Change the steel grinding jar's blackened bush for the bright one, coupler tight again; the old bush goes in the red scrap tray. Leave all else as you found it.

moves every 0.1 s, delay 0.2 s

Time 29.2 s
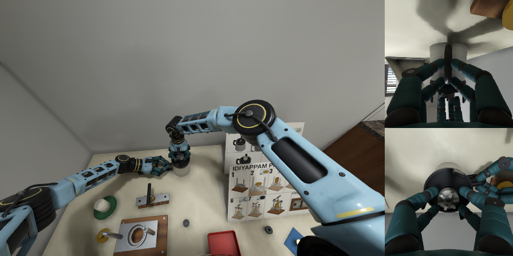C546 R478645346500600500400500500028t519478631i519523631m481522631r481477631e534551308 L457663340584551521475500597006t518510631i519488630m481487630r481510631e393588271 E494546

R501500499t500523488i500466479m500466479r500534480
Rt500521490i500470482m500470482r500530483
Rt499520490i500469481m500469481r500531481
Rt499520490i500468481r500532481
Ri500468480r500532480
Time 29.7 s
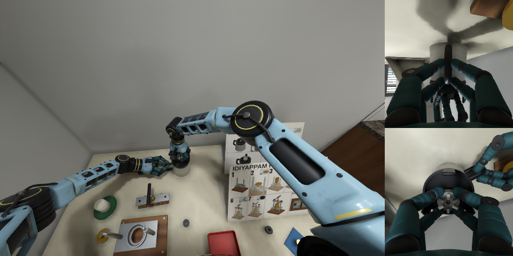C546 R478646346500600500403500525012t519486629i519514629m481513629r481485629e533551308 L457663340584551521475500597006t518510631i519488630m481487630r481510631e393588270 E494546

Rt499521489m500469480r500533479
R501498498i500467479m500468480
Ri500467478m500468479r500534478
Rt499522489i500466478m500467479
hold
R501498499
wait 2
R501498499500486501500
R501499498500470501500
R501499498500451500500
R501499498500438500500e506512501
R501499498500431500500t499521490i500467479m500468480r500534479
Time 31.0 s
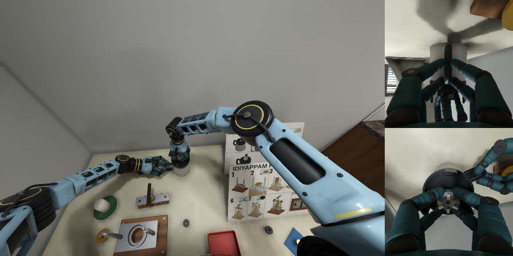C546 R478646346500600500401500512012t519486629i519514629m481513629r481485629e533552308 L457663340584550521475500597006t518510631i519488630m481487630r481510630e393588270 E494546

R501499499500427500500
R502499499500426500500
R501499499500425500500
R501499499500425500500
R501499499500425500500t499520490i501468480m501469481r501533480
